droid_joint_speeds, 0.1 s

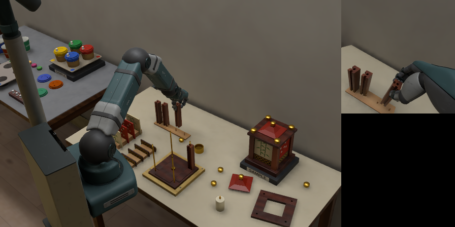R joints -32 58 85 -4 26, 625 386 167, -5 28 -96, 98 20 0, 20, tips 15 30 124, 24 65 125, 6 65 125. Torso joints 753. Base. Camera -295 -1039 1361, 42 69 -59, 82 -56 -7

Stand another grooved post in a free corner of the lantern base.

[0.06, -0.59, 0.64, -0.05, -0.05, 0.83, 0.000, 0.000, 0.000, 0.000, 0.000, 0.000, 0.000, 0.000, 0.000, 0.000, 0.000, 0.000, 0.00]
